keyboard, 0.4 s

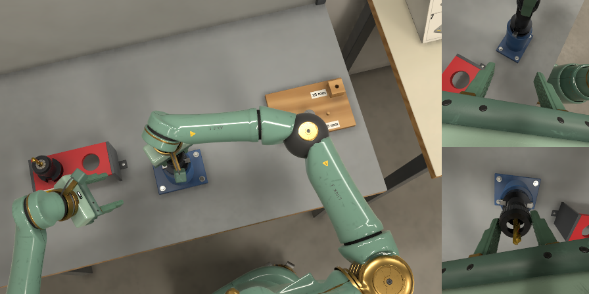R -128 1220 303, 0 100 1, -83 0 -55, 49. L -276 1197 211, 54 77 35, 53 1 -85, 66. Camera 2240, -1 97 26, 100 1 0

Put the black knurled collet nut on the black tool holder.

R> a2 f11 s1 x10
